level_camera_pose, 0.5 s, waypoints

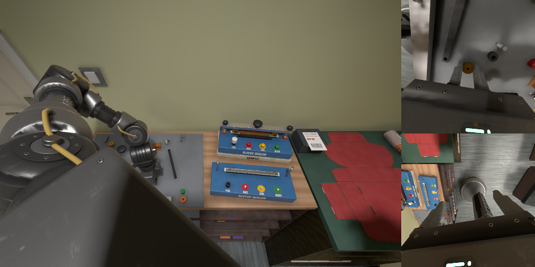R 427 237 -16, 0 100 0, 23 0 -97, 110. L -209 730 365, 0 100 0, -10 0 99, 25. Head 40 49. Camera 1603, 0 75 66, 100 0 0
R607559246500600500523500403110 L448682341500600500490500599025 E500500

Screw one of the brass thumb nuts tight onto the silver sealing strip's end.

L458670341500600500490500600019
